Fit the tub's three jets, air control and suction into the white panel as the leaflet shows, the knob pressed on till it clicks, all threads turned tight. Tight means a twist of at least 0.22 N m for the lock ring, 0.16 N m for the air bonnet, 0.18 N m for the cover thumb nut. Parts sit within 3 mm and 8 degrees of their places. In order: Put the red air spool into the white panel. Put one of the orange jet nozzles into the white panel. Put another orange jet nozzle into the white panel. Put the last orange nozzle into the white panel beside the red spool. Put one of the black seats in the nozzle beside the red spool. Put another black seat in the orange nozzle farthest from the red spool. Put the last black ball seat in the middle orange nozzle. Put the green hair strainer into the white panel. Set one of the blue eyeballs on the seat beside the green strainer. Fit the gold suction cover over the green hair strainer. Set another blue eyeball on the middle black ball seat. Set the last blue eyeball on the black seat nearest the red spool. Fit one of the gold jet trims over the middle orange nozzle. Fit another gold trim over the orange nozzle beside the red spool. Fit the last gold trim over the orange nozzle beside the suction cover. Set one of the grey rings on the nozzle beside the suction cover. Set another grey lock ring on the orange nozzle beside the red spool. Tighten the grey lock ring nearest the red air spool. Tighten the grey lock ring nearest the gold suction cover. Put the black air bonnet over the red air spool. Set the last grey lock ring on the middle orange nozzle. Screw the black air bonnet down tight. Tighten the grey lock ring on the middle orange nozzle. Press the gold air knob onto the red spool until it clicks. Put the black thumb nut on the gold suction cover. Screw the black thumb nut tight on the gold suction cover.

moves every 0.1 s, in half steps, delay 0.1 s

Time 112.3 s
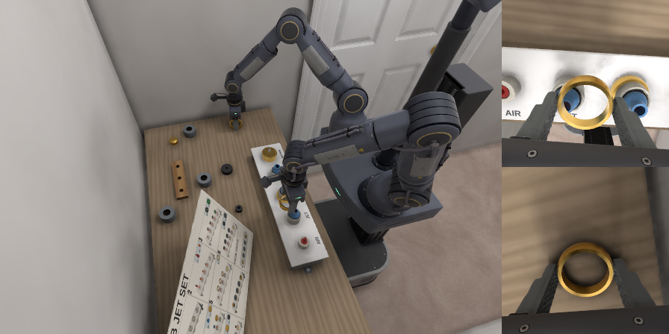C552 R484750502500600500494500600058e536633498 L532716380500600500477500597059e594610363

L515520489
R500500500
hold
hold
R506478493500498500500 L502506500
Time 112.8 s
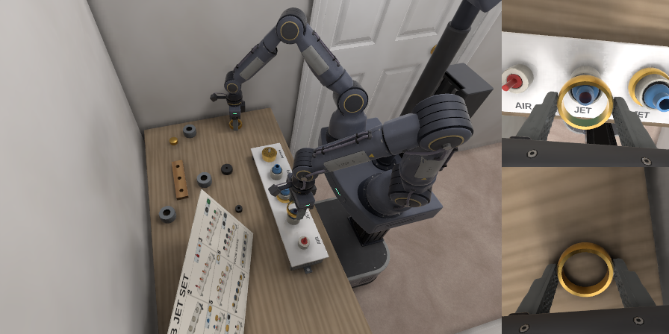C552 R484750502500600500494500600058e536633498 L538719375500600500474500597059e596610361

R512456482 L502510500500500498500
R523438458500496500500 L504520499
R536436436500494500500 L504526499500500500500
R543436421500494500500 L504530499
R546438415500494500500 L502530498
